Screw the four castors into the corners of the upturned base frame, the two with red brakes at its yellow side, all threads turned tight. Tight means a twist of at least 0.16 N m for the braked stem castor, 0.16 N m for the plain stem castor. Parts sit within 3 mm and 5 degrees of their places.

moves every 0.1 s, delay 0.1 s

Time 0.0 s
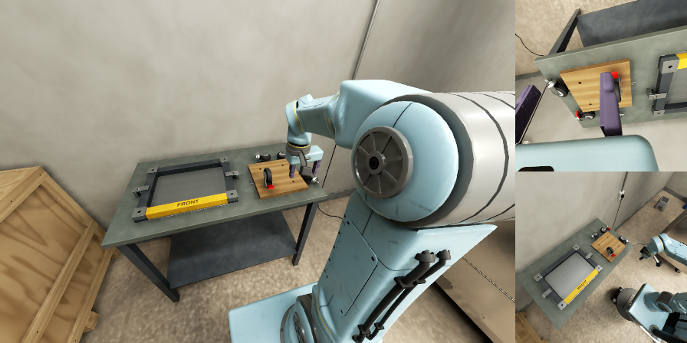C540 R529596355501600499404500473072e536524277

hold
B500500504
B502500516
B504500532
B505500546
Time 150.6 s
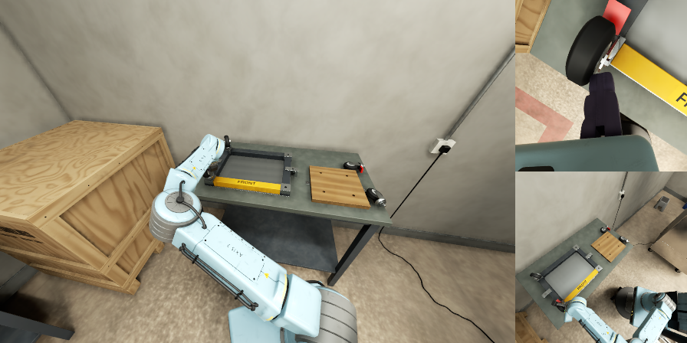C539 R441633412472587542584500555000e452586310

R479499501
R491499501
hold
R499500500
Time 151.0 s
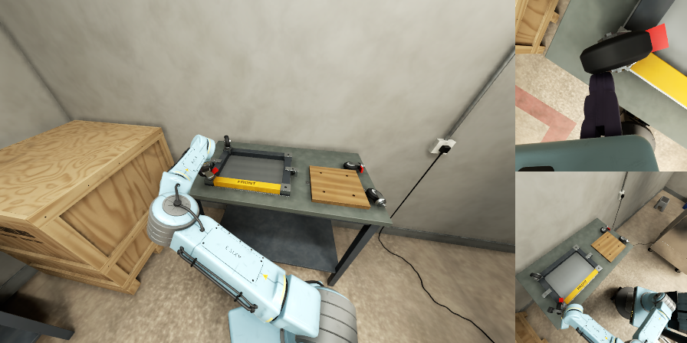C540 R434633411473587542584500555000e451587309

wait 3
R498500502
R496499503
R495499504
R495499504
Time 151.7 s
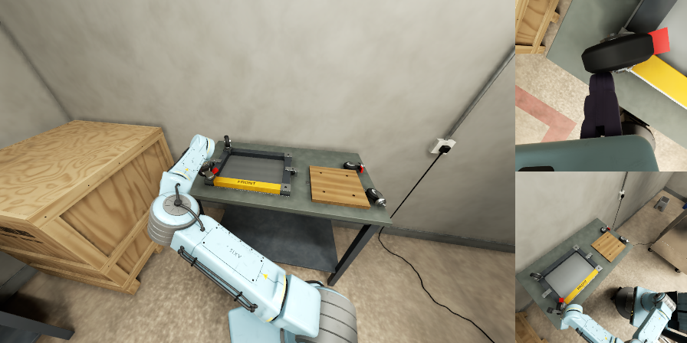C540 R433633412473587541584500555000e451588309

R494499504
R494499505
R494499505
R494499506
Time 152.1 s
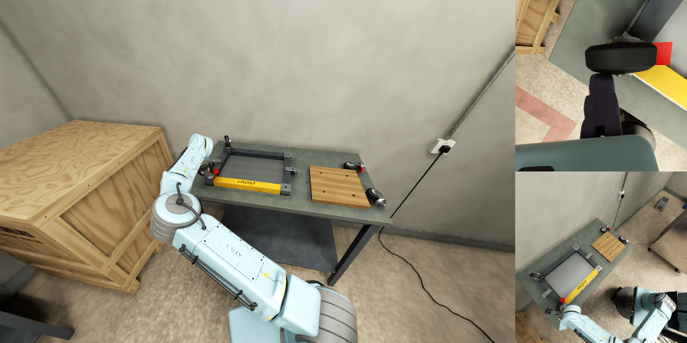C539 R431633413473587541584500555000e452588311

R494499506
R500500500501500500500
R500500500501500501500
hold
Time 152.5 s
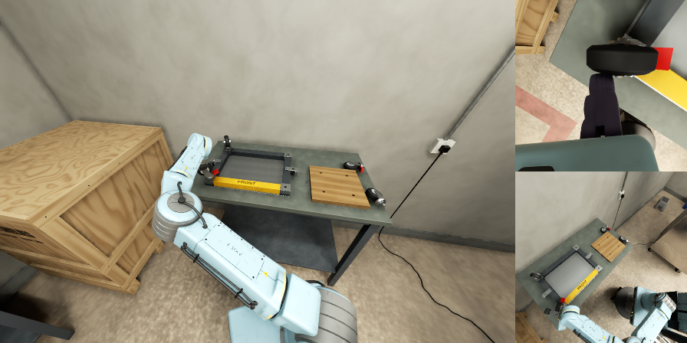C540 R431633413474587541584500554000e452588311

hold
hold
hold
R508488495501500500540
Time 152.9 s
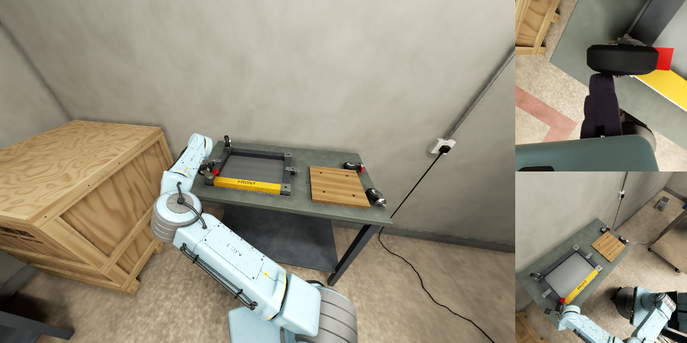C539 R431633413473587541584500554000e452588311

R518477489500501500540
R535475487499502499540
R549483490498502498540
R559492492497503498540e509481497
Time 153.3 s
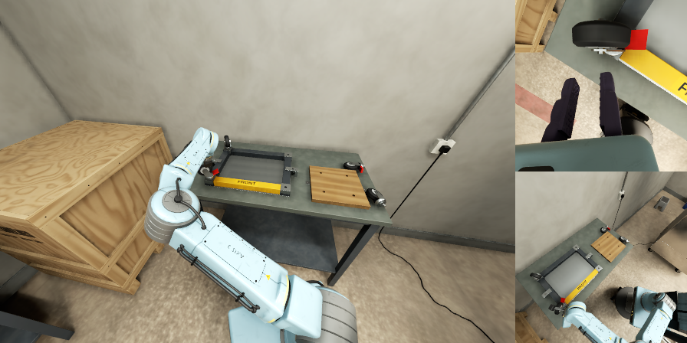C539 R442625409474587541585500553032e453581307

R564498493496504498500e510485503
R565502495496504498500e512488508
R566504495496504498500e513490511
R566504496496504497500e514491515
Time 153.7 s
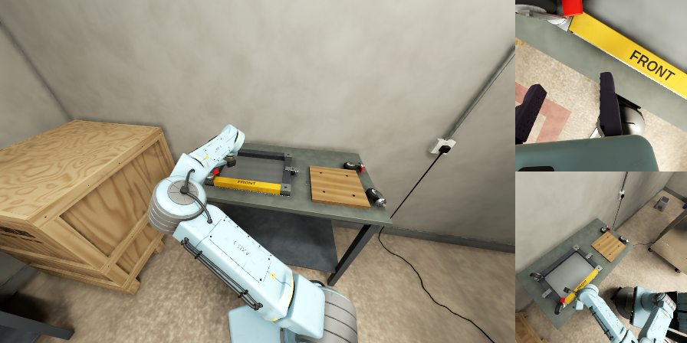C539 R469624406479590538587500549065e458574308

R564504496496504497500e515492517
R566504496496505497500e517493520
R566504495496505497500e518495522
R564504495496505497500e520497524
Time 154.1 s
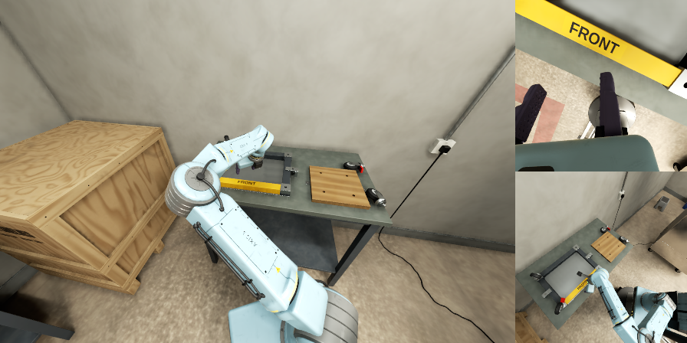C540 R497626404484593534590500543065e465571315

R565505495495506497500e522499526
R566504495495506496500e524500528
R566504496496505496500e526501528
R566504495496505496500e528503529
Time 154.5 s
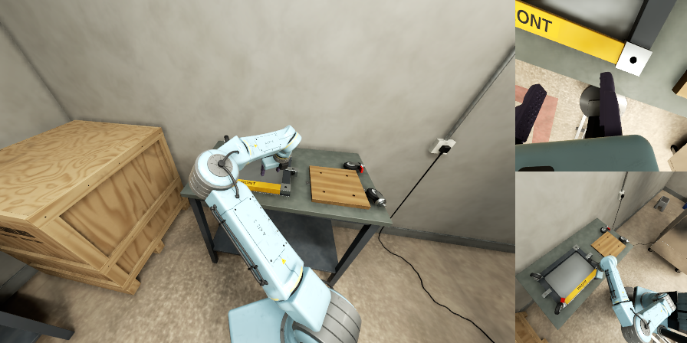C540 R525628401491596528593498536065e474569326

R566504495496506496500e530504530
R565504495496506496500e532505530
R566505495496506497500e536507530
R565505495496505497500e538508528
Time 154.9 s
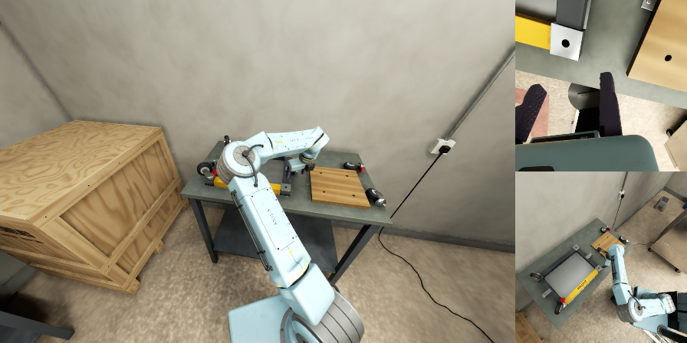C539 R554630399498597523596495528065e487571339

R565504495496505496500e540508526
R565504495497505496500e542510525
R565505495497505496500e544511523
R564504495497505496500e546511521
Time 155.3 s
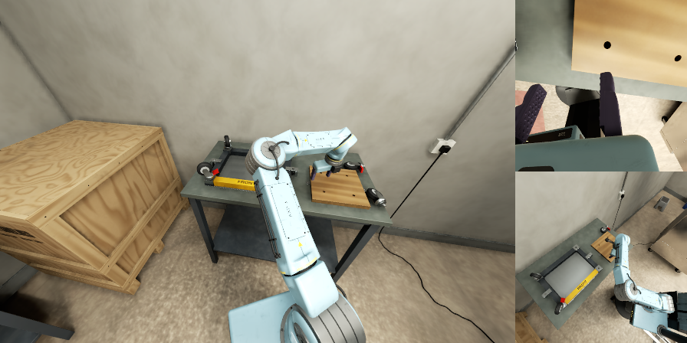C540 R582631397505598517597491521065e505574351

R564504495497505497500e548512518
R565504495497505497500e551514516
R564504495498504497500
R563504495498504497500
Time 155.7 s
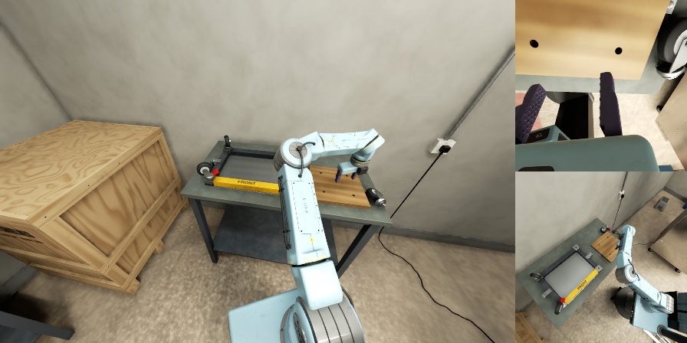C540 R610633395511599512598488514065e526580359

R564505494498504497500
R562508495498503497500
R556510496499503497500
R542515498499502498500
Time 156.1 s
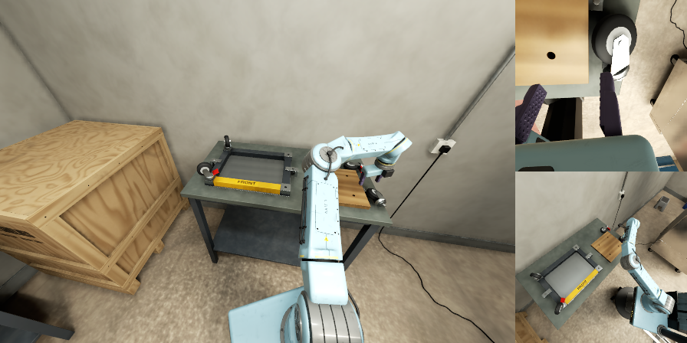C540 R637636393515598508598484510065e551585361

R528518499
R513513500500500499500
hold
hold
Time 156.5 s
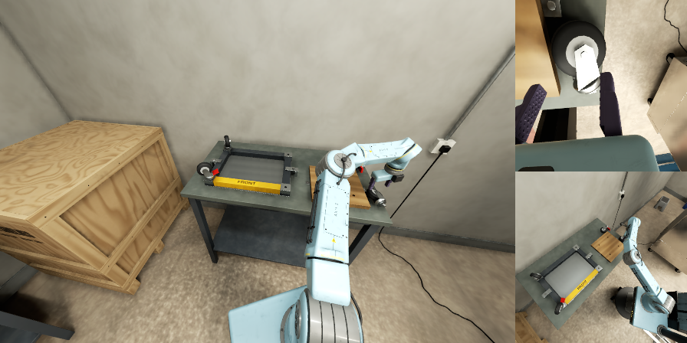C540 R648641392517598507598482508065e563591361

hold
hold
R499500500
hold
R499500500
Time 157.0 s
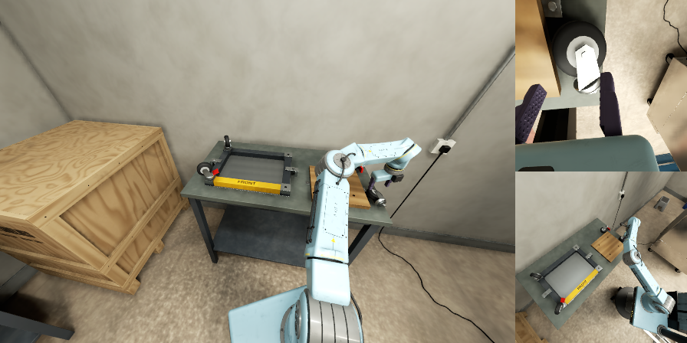C540 R648641392517598507598482508065e563591361

hold
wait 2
R500510501e500510504
R501521502499501501500
R502527503
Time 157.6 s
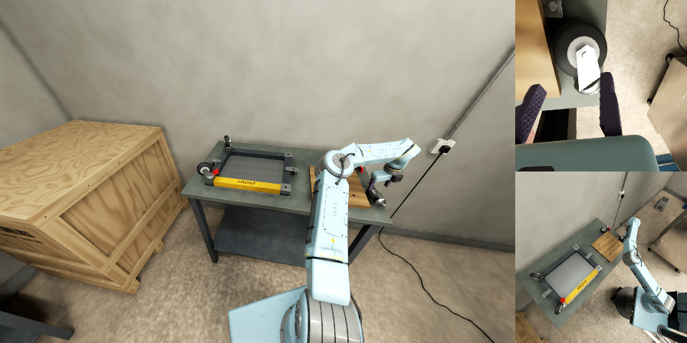C539 R648643392517598507598482508065e563593362

R503526502
R502521501
R502516500
R500508500
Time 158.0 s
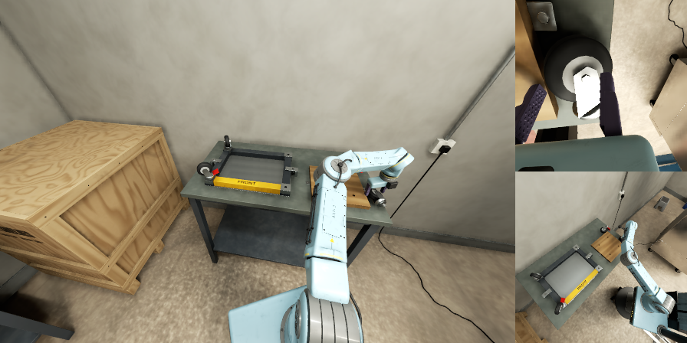C540 R649653393517598506598483508065e564599363

R499506500500500500460
R499506500500500499460
R500505500500500499460
R502505500500500498460
